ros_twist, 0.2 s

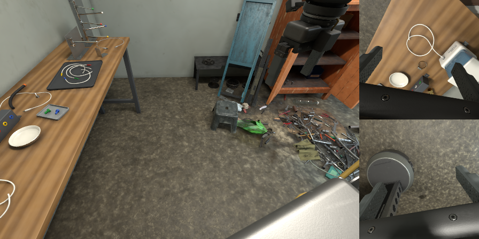R 362 -435 1106, 0 0 -100, 0 -100 0, 110. L 446 386 1114, 0 0 -100, 0 100 0, 110. Base. Head -24 46. Camera 125 -33 1335, 64 -28 -72, -40 -92 0

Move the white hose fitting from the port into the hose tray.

right_twist: {linear: {x: 0.000, y: 0.000, z: 0.000}, angular: {x: 0.00, y: 0.00, z: 0.00}}
right_gripper: {position: 0.110}
left_twist: {linear: {x: 0.000, y: 0.000, z: 0.000}, angular: {x: 0.00, y: 0.00, z: 0.00}}
left_gripper: {position: 0.110}
cmd_vel: {linear: {x: -0.041, y: 0.002}, angular: {z: -0.55}}
head: {pan: 0.00, tilt: 0.00}
